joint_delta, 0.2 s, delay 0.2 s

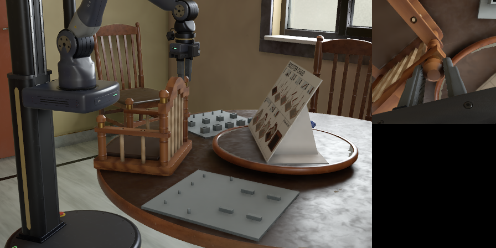R joints 10 38 78 0 65 6, 542 -88 252, 0 0 -100, 28 96 0, 27. Torso joints 546. Base. Camera 1094 -1568 535, -33 90 -27, 94 35 1

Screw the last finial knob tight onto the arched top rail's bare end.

R500498502500500990473 B500500500
